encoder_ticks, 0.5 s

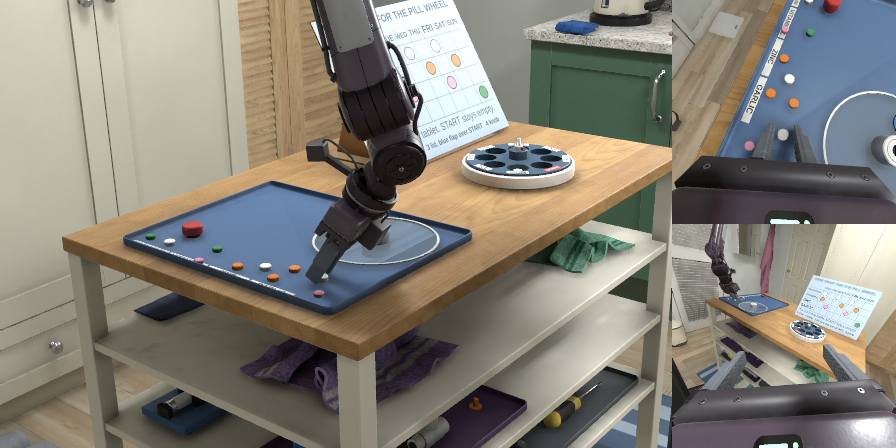R joints -7 48 -6 92 -75 34 165, 356 -198 184, 9 97 -23, 96 -2 28, 110. L joints 2 88 -103 109 32 -48 -37, 69 512 23, 20 50 -84, 93 -37 0, 26. Torso joints 894. Base. Camera -1182 374 564, 93 9 -36, 8 -100 -4
1968,2597,1982,3089,1191,2437,3921,110,2070,3054,871,3291,2411,1502,1625,26,894,0,0,2048

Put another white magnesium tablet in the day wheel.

1968,2597,1982,3089,1191,2436,3921,110,2070,3056,871,3291,2410,1503,1627,12,894,0,0,2048
